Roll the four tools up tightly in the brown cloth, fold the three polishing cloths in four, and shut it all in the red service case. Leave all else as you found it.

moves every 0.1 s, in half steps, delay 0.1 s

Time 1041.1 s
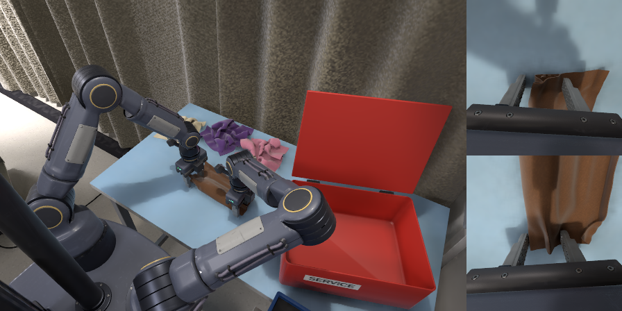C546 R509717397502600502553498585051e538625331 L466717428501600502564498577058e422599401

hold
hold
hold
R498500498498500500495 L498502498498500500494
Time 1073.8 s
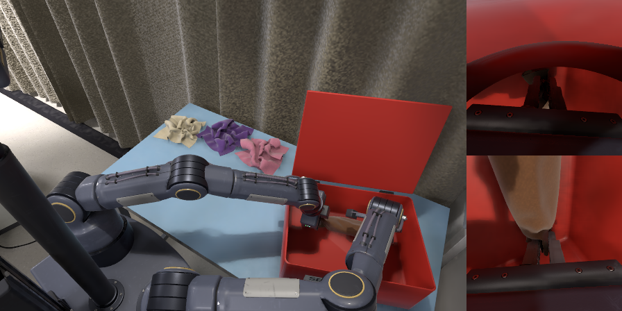C546 R623713372541588526521464591012e553642296 L573713384538590522534464587012e475637365

hold
hold
hold
R498498498500500498512 L498500500500500500512
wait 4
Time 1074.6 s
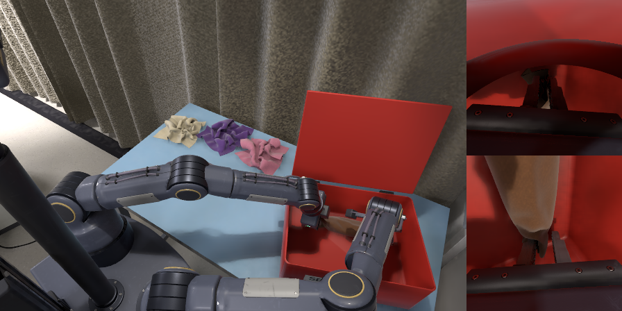C546 R623712372541587526521464591024e553641296 L573713384538590523534464587021e476638365

L496504499
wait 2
R496498499 L494500499
R493494497 L493498497
R493488495498500502500 L493490495
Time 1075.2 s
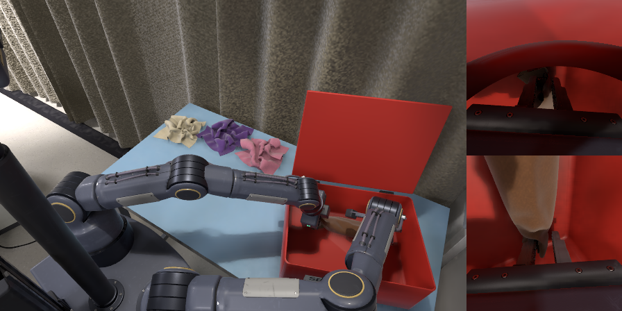C546 R623712372541587525521464591024e553641296 L573712384538590522534464587024e475637365

R491480495 L491482493498500498500
R489474496498500500500 L488474492
R486472492 L486472490498502498500
R486468490498500500500e496490490 L488468488498502498500
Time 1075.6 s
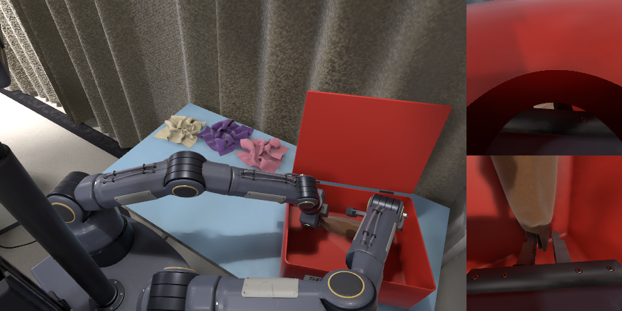C546 R621708371541588524521465591024e552638295 L571708382539590521534465587024e473632364

R486466490e494486491 L488466490496502499500
R486460488496500501500e493480493 L486462488496500499500
R483456485494502501500 L483456487494500499500
R483452483494502501500 L483452485494502499500
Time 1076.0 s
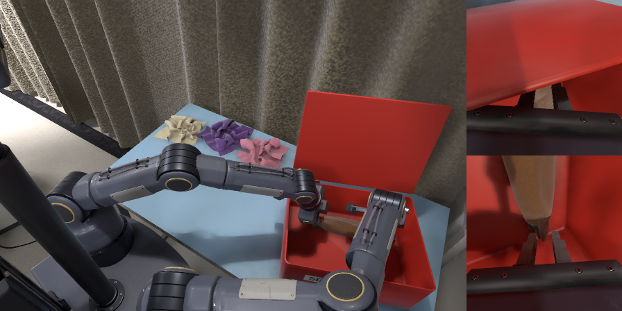C546 R619701368540589522522468592024e550633293 L569701380540590518534467588024e470625364

R483452483494500501500 L483452485494502499500
R483450483 L483450485493502497500
R480450481494500503500 L481450483494500499500
R478448477494502503500 L479448483494502499500
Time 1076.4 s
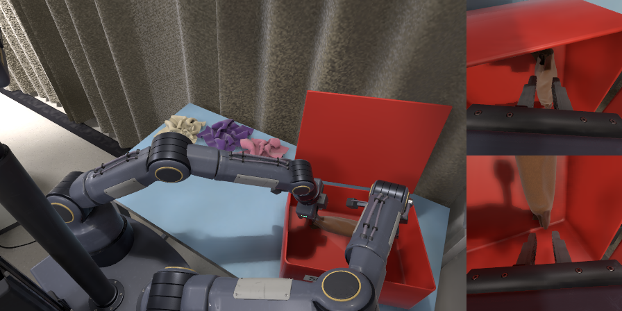C546 R615691364539590518522471593024e547626290 L566691377541590513535471589024e466617365

R475448476494502503500 L477448482494502501500
R474448470494504503500e480474481 L472448480494502501500
R472448466494504503500 L472448479494502501500
R471446462495504505500 L470448479494502501500
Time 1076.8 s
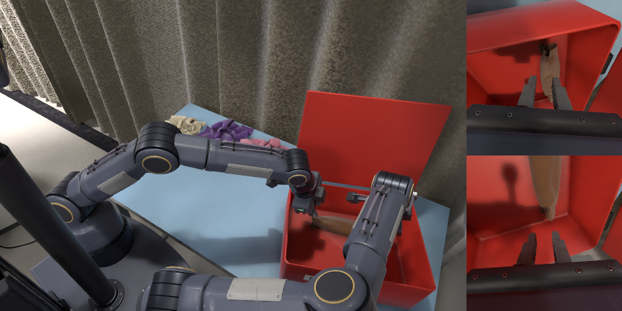C546 R611681359538592514525475594024e542620287 L562681373541591509536475590024e461610365

R469446465497504505500 L470448479494502503500
R472452468496504503500 L470454479496502503500
R475460472496504503500 L477460482496502503500
R480470479 L481470487
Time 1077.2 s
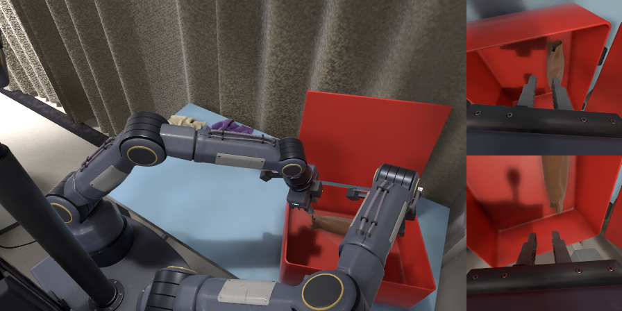C546 R606672353536593511528478593024e538614284 L557672369540592506538478590024e456605365

R488480488498502502500 L489480494498502500500
R493490495 L491490497
L496496499
hold
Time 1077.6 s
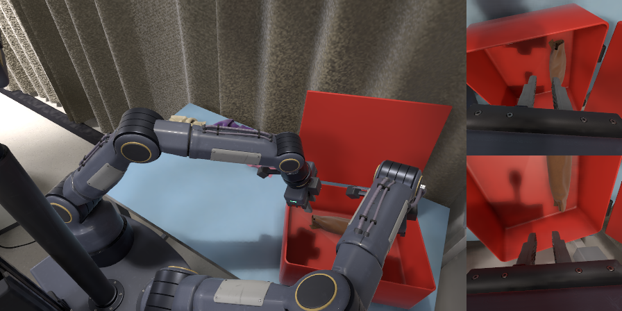C546 R604669350535593510529479593024e535611283 L555669368539592504539479590024e454603365

R498498498
R498498498500500500507 L496498501
R496498499500502502500 L492498503500502502500
R496498501501506504514 L487496506503506504500
R494498503501512508500 L478496512507510507500
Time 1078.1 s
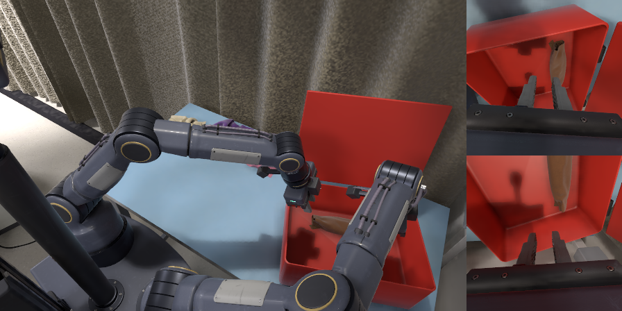C546 R604669350534594510530479593028e535611283 L555669368538592504540479589024e454603365

R493500505504516510510 L469494520510514512500
R491500506505520515500 L460494525513520516500e495494519
R491500506505526517507 L453492531514524520500
R489500508505528519500 L447492534516526522500
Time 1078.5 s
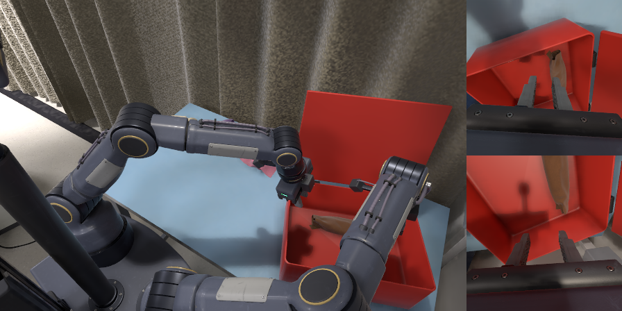C546 R603669351525596508546481587052e538613286 L547668373529595508554477581024e452601368

R489500508508530521507 L445490534518526523500
R489500508508530521500e520522519 L443490534518526523500
R489500508508530521506e519522517 L445490536516526522500
R487500508505530519500e515518518 L446492538516528522500
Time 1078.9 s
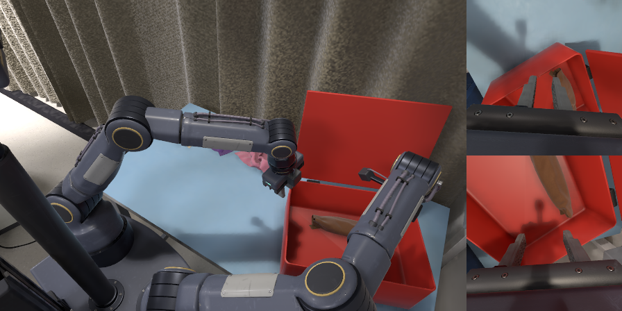C546 R602669353514599509563484576065e540616289 L538666379517597514570477568024e450599369

R489500508505530517507 L446494540516530520500
R490502510505530515500 L448496542513532518500
R490504510502532512507 L451500545511532514500
R490506510499534508500 L453506547508534513500
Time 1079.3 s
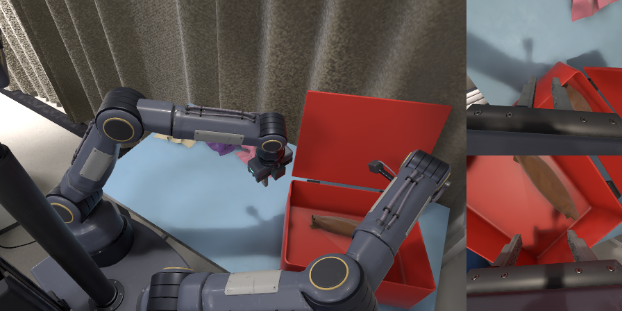C546 R600670355503599510582491557079e543619293 L526666389508597522587483546024e444595373

R488508510497534507506 L454510551506536509500
R489510508497534505500 L455512555505538507500
R490510510494536503507 L455514557503538506500
R489510508494536501500 L455514555503538506500
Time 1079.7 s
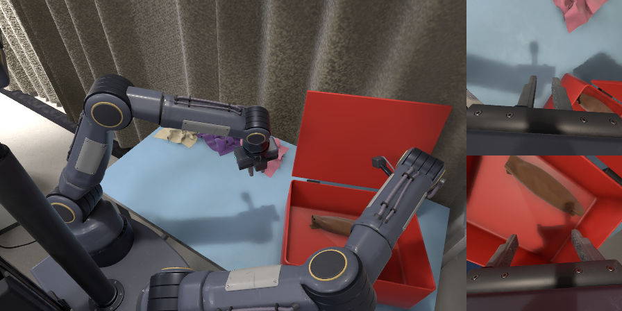C546 R598673357502600507594496535092e543618296 L518669400508597524597487521024e437591380

R488510510494534501506 L457514554503538506500
R487510508496534503500 L458514552503540506500
R490510510496534503500e506508513 L457516554503540506500
R489510508494534503500 L457516554503538506500
